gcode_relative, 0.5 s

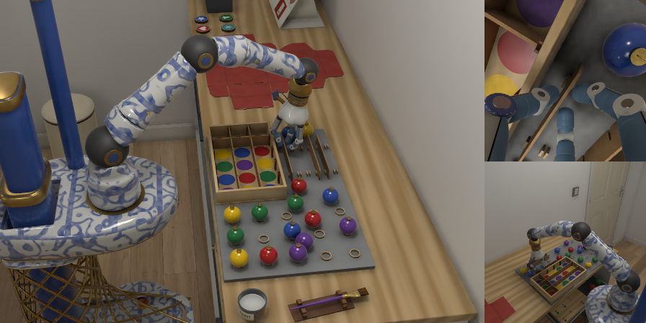R 565 165 52, -18 0 -98, 98 0 -18, 17, tips 0 -16 146, 14 9 147, -15 9 146. Base. Camera 254 -1313 1191, 9 77 -63, 99 -12 0

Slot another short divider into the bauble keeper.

G91 G1 X0.0 Y0.2 Z-2.5 A0.0 B0.0 C0.0 S0.0
M100 (thumb) 0.0 4.2 0.2
M100 (index) -6.6 -4.6 0.4
M100 (middle) 5.8 -3.4 0.3
